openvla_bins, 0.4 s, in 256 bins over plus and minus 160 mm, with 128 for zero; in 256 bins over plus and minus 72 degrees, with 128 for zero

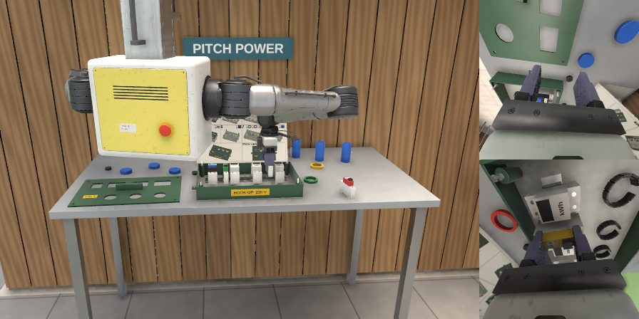R 116 1 1585, 0 95 33, 7 33 -94, 45. L -306 -60 1562, 0 94 33, -7 -33 94, 58. Base. Camera 614, 0 -94 -33

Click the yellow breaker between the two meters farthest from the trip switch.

130 147 135 128 128 128 94 128 128 128 128 128 128 157 128 128 128
